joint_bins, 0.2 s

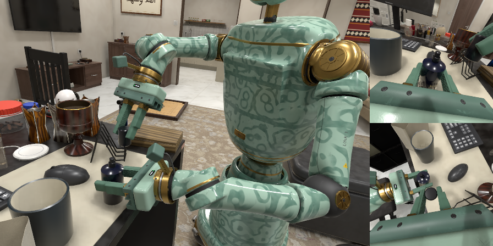R joints 102 8 -87 87 -142 81 26, 609 87 899, 47 31 -82, 56 -83 1, 27. L joints 35 24 -19 93 -112 41 -58, 655 137 816, 69 -70 -19, -71 -71 1, 45. Torso joints 197. Camera 715 549 1122, -46 -80 -38, -88 46 9

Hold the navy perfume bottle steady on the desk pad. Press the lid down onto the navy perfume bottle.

131 112 131 99 136 124 115 0 128 128 128 128 128 128 128 82 128
